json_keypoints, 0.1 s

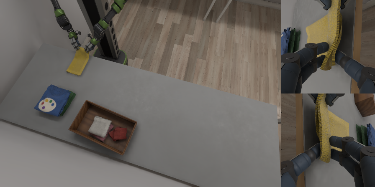R 277 -42 839, 72 53 -45, 53 1 85, 5, tips 0 -14 146, 12 9 145, -12 6 147. L 280 53 839, 72 -53 -45, -53 0 -85, 3, tips 0 13 146, 12 -7 148, -12 -6 147. Base. Camera 887 732 1835, -33 -9 -94, -28 96 1
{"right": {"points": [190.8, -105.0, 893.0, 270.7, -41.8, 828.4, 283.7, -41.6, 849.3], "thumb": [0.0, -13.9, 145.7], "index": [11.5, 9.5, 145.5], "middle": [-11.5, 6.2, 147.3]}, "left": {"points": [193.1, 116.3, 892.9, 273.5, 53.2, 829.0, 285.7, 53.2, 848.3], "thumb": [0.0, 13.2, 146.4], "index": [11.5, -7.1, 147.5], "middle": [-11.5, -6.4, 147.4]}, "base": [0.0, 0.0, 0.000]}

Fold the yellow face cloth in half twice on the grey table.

{"right": {"points": [204.2, -104.1, 910.9, 279.9, -40.3, 842.4, 291.9, -40.4, 858.5], "thumb": [0.0, -1.1, 140.4], "index": [11.5, 4.0, 143.5], "middle": [-11.5, -3.7, 143.0]}, "left": {"points": [205.8, 115.9, 910.9, 281.7, 52.5, 842.1, 293.6, 52.5, 858.2], "thumb": [0.0, -1.3, 140.5], "index": [11.5, 4.7, 142.6], "middle": [-11.5, 5.2, 142.0]}, "base": [-0.1, 0.0, 0.000]}
